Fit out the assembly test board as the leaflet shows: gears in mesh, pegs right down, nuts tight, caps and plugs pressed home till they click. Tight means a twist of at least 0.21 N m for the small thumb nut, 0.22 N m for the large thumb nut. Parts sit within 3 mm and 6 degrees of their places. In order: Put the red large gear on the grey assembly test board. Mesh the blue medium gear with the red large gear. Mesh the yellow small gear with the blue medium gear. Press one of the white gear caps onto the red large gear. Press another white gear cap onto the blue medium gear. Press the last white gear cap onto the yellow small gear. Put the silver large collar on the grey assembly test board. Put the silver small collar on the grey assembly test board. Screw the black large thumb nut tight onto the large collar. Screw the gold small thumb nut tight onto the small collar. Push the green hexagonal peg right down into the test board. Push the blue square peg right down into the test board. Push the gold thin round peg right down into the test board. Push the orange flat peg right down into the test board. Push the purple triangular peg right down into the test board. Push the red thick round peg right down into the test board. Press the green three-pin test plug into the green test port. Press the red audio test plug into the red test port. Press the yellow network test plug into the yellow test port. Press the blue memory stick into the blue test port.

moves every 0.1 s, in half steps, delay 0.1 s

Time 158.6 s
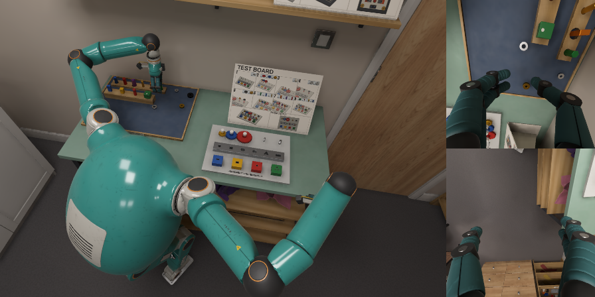C553 R578703334500600500517500598126t500425646i512574647m488574647e526659282 L425716507500600500507500600034t500526645i512475647m488475647e358671488

L387502541500518500500
L385504535502518501500
L387508532502518501500
L393514526500514500500
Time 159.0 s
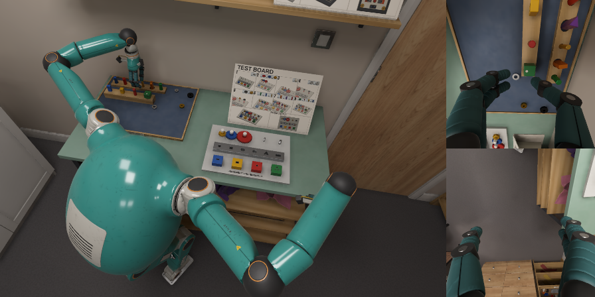C553 R578703334500600500517500598126t500425646i512574647m488574647e526659282 L400717515500600500521500598034t500526645i512475647m488475647e341666474

L407522520500510500500
L434528512
L462528507
L485518503
